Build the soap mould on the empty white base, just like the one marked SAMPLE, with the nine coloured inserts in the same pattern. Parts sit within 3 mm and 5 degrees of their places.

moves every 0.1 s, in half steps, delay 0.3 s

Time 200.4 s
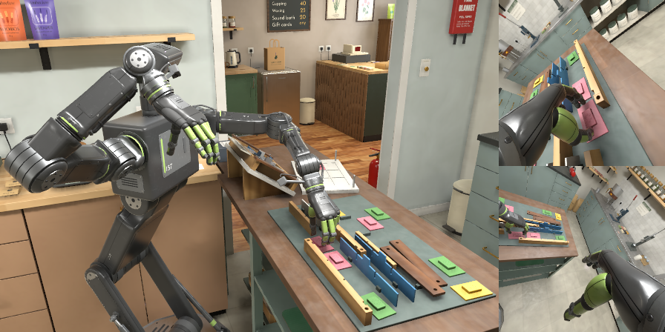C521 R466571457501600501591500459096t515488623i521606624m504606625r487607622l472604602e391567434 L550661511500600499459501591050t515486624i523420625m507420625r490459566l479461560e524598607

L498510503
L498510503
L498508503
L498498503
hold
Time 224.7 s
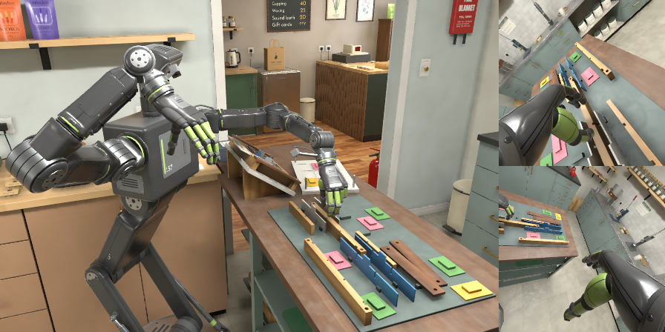C521 R466571457501600501591500459096t515488623i521606624m504606625r487607622l472604602e391567434 L559648528499600500476500597052t515487624i524420626m506420626r490460566l478461559e524593620

L495512396500492500500
L498524402499494497500
L497536414499494497500
L498538438
L498536470498498499500
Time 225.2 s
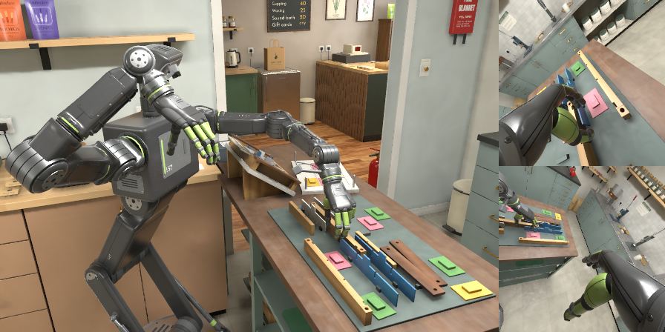C521 R466571457501600501591500459096t515488623i521606624m504606625r487607622l472604602e391567434 L558651498499600500470500595052t515487624i524420626m506420626r490460566l478461559e523595591

L500524493
L501508503
L499500504
hold
hold
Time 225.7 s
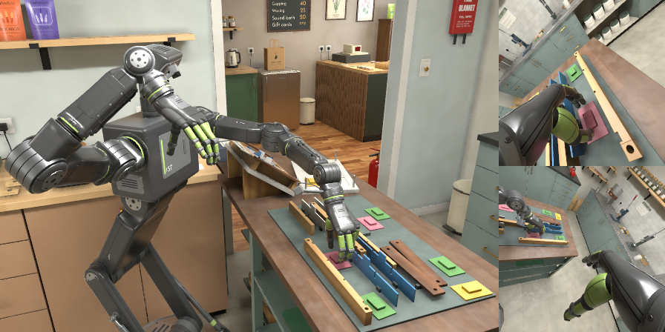C521 R466571458501600501591500459096t515488623i521606624m504606625r487607622l472604602e391567434 L558659489499600499468500595052t515487624i524420626m506420626r490460566l478461559e519601580

hold
hold
hold
hold
hold
L498498506
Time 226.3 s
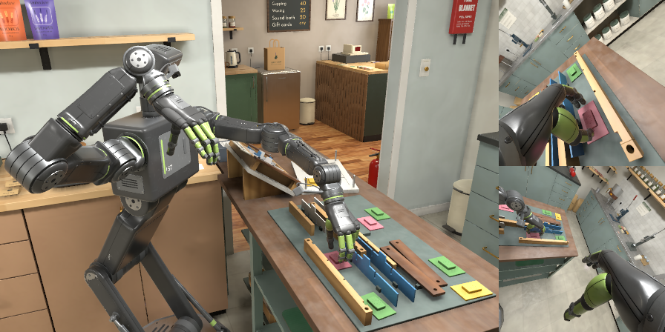C521 R466571457501600501591500459096t515488623i521606624m504606625r487607622l472604602e391567434 L558659489499600499468500595052t515487624i524420626m506420626r490460566l478461559e519601580

L500498507e500494500
hold
hold
hold
L498500503
L499504504
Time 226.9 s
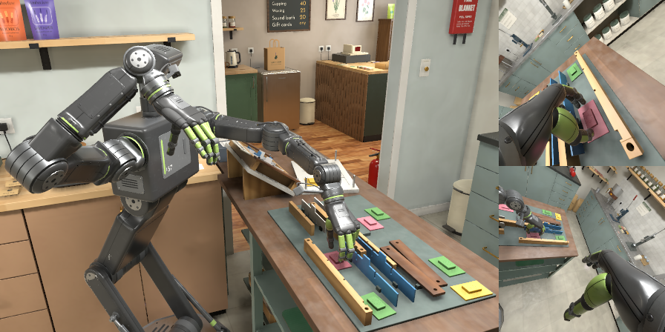C521 R466571457501600501591500459096t515488623i521606624m504606625r487607622l472604602e391567434 L558659489499600499468500595052t515487624i524420626m506420626r490460566l478461559e519600580

L499508504
L499510504
L498510503
L498508503
L498506503
L498506503
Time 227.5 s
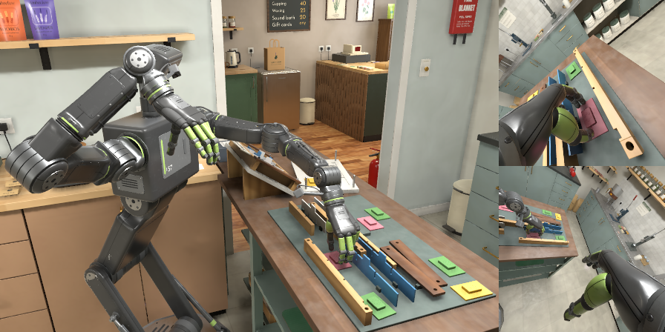C521 R466571457501600501591500459096t515488623i521606624m504606625r487607622l472604602e391567434 L559662490499600499468500595052t515487624i524420626m506420626r490460566l478461559e519601580

L498506503
L498506503
L498498503
Lm500499500
hold
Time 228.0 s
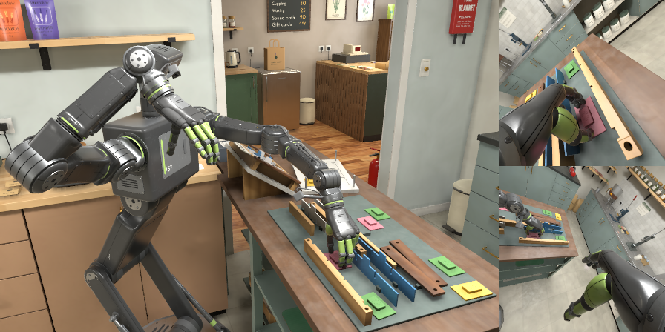C521 R466571457501600501591500459096t515488623i521606624m504606625r487607622l472604602e391567434 L559663490500600499468501595051t515487624i524420625m506420625r490460566l478461559e519602580

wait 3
Lt500496500i500504500m500503500
Lt500495500i500505500m500505500
Lt500495500i500505500
Lt500496500i500505500m500505500
Lt500496500i500505500m500505500
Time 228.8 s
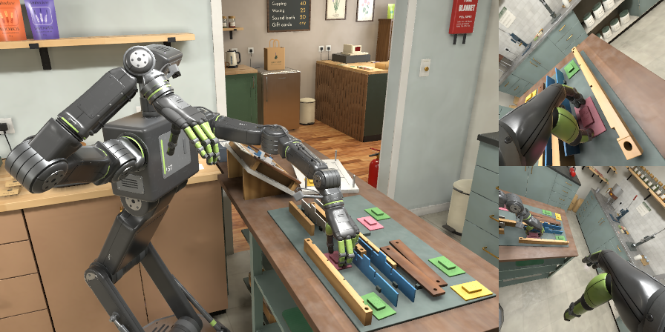C521 R466571457501600501591500459096t515488623i521606624m504606625r487607622l472604602e391567434 L559663490499600499468501595048t515485624i524422626m506421625r490460566l478461559e519602580

Lt500496500i500505500m500505500
Lt500496500i500506500m500505500
Lt500497500i500502500m500501500
Lt501491499i500503499m500503499r500499499l501499499
Lt501485497i499505498m500505498r500500497l501499497
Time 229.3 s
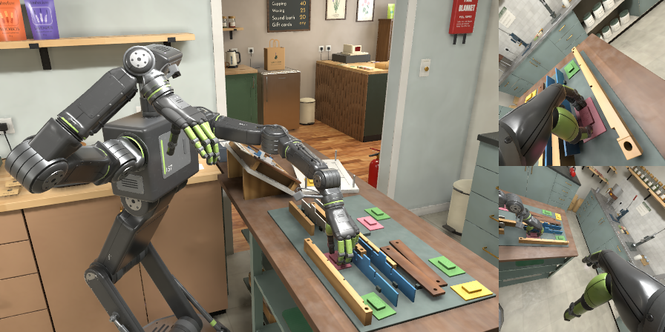C521 R466571457501600501591500459096t515488623i521606624m504606625r487607622l472604602e391567434 L559663490499600499468501595037t515481625i524428626m506428625r490460566l478461559e519602580

Lt501485497i499506499m500506498r500500497
L499492502t501484497i499508499m500508498r500500497l501500498
L499482502r500500497l500500498
L499470502i499509498l500500498
L498460503r500500497l500500498
L498462503l500499498
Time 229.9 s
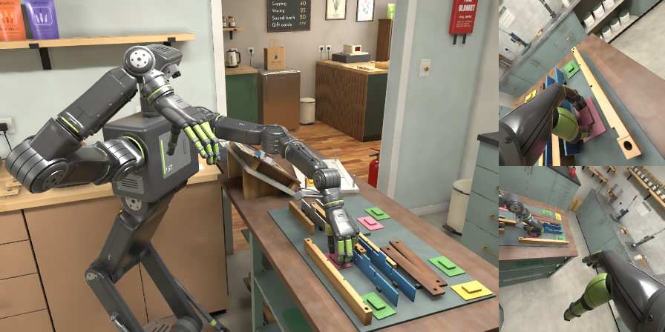C521 R466571457501600501591500459096t515488623i521606624m504606625r487607622l472604602e391567434 L559663490499600499468500595035t515479624i524429626m507429625r490460562l479460556e519602580

L499472504
L498484503r500499498l500499498
hold
hold
Lr500499499l500499499
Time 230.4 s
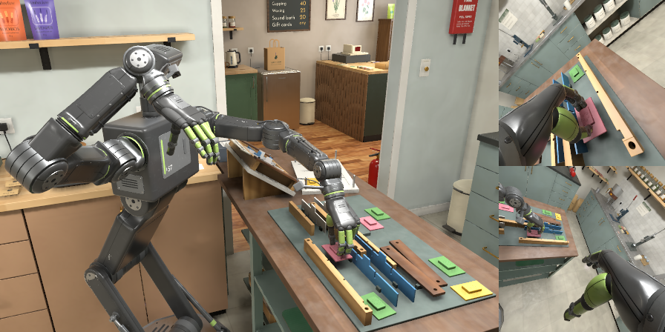C521 R466571457501600501591500459096t515488623i521606624m504606625r487607622l472604602e391567434 L559655490499600499468501595035t515480625i523429626m507429625r490460559l478459553e520598581

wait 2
L498482506r499498499
L498468513
L501452539500502500500
L501446568500504500500e522468572
L501452592497504501500e521470595
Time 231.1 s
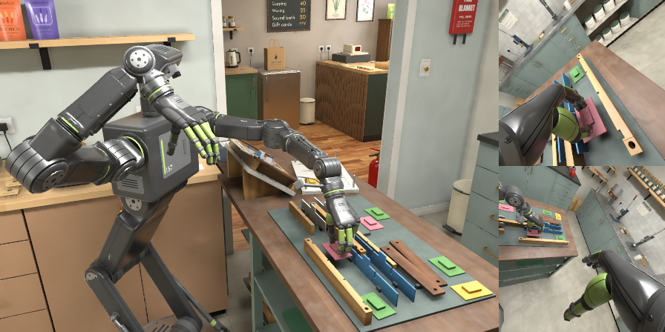C521 R466572457501600501591500459096t515488623i521606624m504606625r487607622l472604602e391567434 L558653490499600499468500595035t515480625i523430626m507429625r490457556l478458551e520596583

L501466606499506502500e514482605
L500480613502506501500e507490601
L501486611500506500500e499496603
L500494613502506501500e492502598
L501494614502506501500e485506598
